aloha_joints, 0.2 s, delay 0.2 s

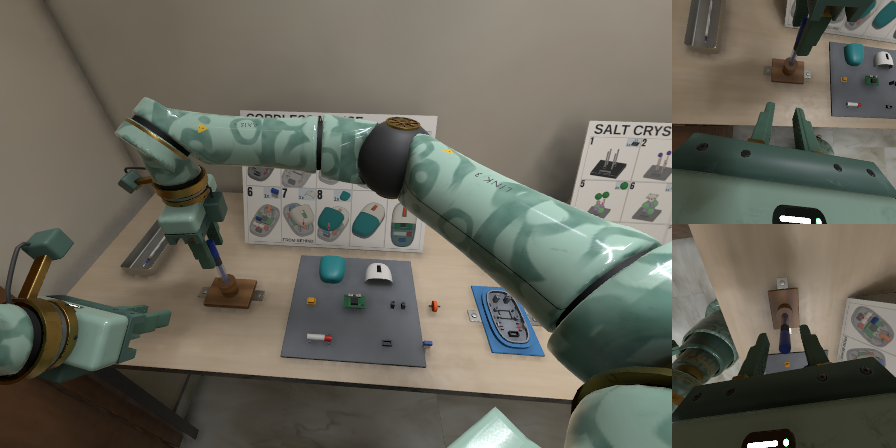R joints 96 8 -84 69 -134 115 139, 561 -19 938, -1 0 -100, 89 -45 -1, 44. L joints 101 47 -98 132 76 -68 -109, 464 80 954, 44 -42 -79, -68 -73 0, 27. Torso joints 273. Base. Head -30 43. Camera 165 -41 1313, 63 -36 -68, -50 -87 0
[1.762, 0.817, -1.707, 2.302, 1.318, -1.189, -1.908, 0.24, 1.674, 0.140, -1.464, 1.208, -2.333, 2.004, 2.430, 0.40, 0.273, 0.000, 0.000, 0.000, -0.519, 0.754]

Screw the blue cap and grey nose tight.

[1.763, 0.817, -1.707, 2.302, 1.318, -1.189, -1.907, 0.24, 1.722, 0.149, -1.454, 1.218, -2.313, 2.041, 2.415, 0.40, 0.273, 0.000, 0.000, 0.000, -0.517, 0.754]
